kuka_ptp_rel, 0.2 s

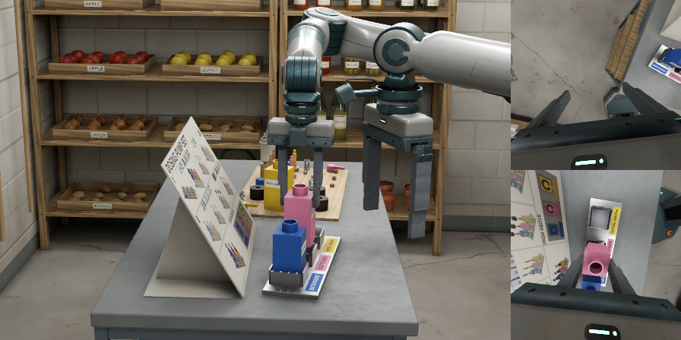R joints 104 26 -105 93 -78 81 8, 639 -116 147, -1 0 -100, -83 56 0, 56. L joints 107 42 -95 82 -79 98 -139, 675 312 254, 0 0 -100, 0 -100 0, 128. Torso joints 710. Base. Camera 1323 1401 679, -35 -90 -27, -93 36 0

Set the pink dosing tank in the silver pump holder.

R: PTP_REL {A1 -0.03, A2 0.09, A3 -0.01, A4 -0.09, A5 -0.02, A6 0.02, A7 -0.17}
R: GRIP(45.4)
